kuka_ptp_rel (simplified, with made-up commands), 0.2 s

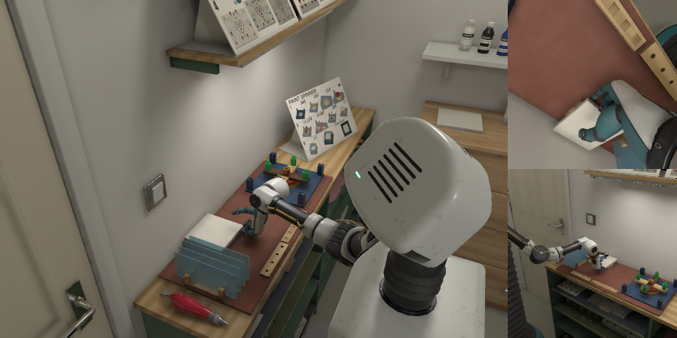R joints 22 39 66 45 -68 159, 539 -555 61, 90 7 -44, -44 -4 -90, 47, tips 15 4 124, 15 89 125, 6 44 75, -10 40 66, -22 39 59. Torso joints 443. Base. Camera 9 384 970, 38 -75 -54, -90 -45 -1

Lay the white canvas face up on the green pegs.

PTP_REL {A1 1.72, A2 -0.73, A3 -2.02, A4 -0.73, A5 0.02, A6 -1.03}
GRIP(47.3)
